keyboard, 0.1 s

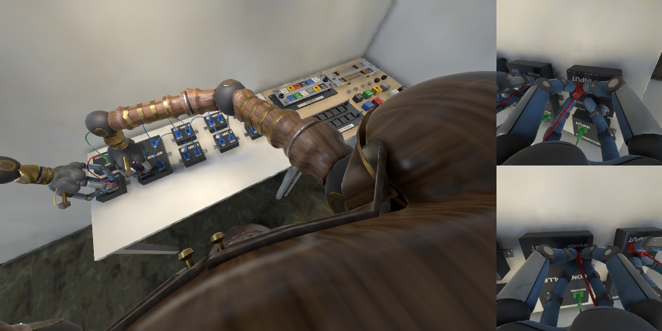R -493 681 345, -12 99 -6, -95 -10 31, 20, tips 0 -20 179, 19 0 179, 0 20 179, -20 0 179. L -621 687 275, 34 92 22, -28 32 -91, 30, tips 0 24 178, 25 0 178, -1 -25 179, -27 0 179. Base. Camera 752, 0 88 47, 100 0 0

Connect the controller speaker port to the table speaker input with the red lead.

R> x8 thumb 0 1 0 index -1 0 0 middle 0 -1 0 ring 1 0 0 L> z17
